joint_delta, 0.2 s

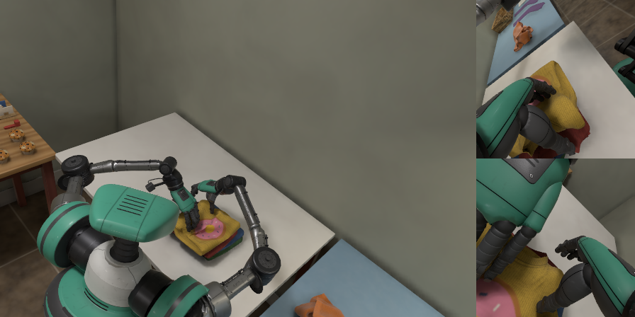R joints 103 22 -79 77 108 -64 -34, 570 65 102, 0 7 -100, 7 100 7, 93, tips 15 -7 124, 21 101 125, 4 101 125, -12 102 122, -28 101 104. L joints 95 51 -68 115 107 -76 -31, 441 75 105, 1 6 -100, 6 100 6, 94, tips 15 8 124, 21 -101 125, 4 -101 125, -12 -101 122, -28 -101 104. Torso joints 140. Base. Camera -355 -477 1197, 71 33 -61, 54 -82 18

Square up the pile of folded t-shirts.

R501492500494499500502501t500500499i500500500m501501500r500499500l499500501 L499506503501504497495501t500499500i500499500m499500500r500500500l500500500 B500500500
